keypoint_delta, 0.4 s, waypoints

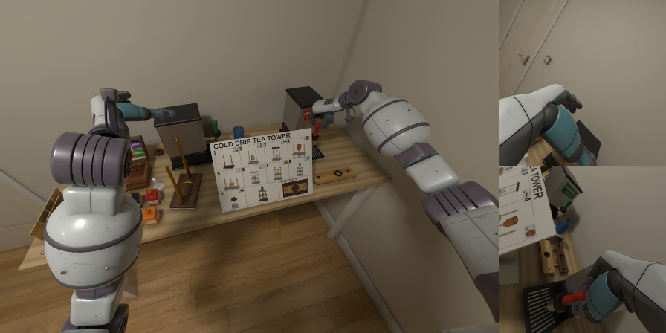R 328 512 763, 13 94 30, -83 -7 56, 9, tips 22 36 153, 24 75 155, 9 56 79. L -273 250 455, 32 34 89, 92 11 -37, 119, tips 21 13 152, 30 -130 154, 6 -130 154. Base. Camera 719, 0 73 69, 100 0 0

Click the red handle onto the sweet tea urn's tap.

R500511500492499505507500495t505543482i508460479m500500501 L500500500 B500500500
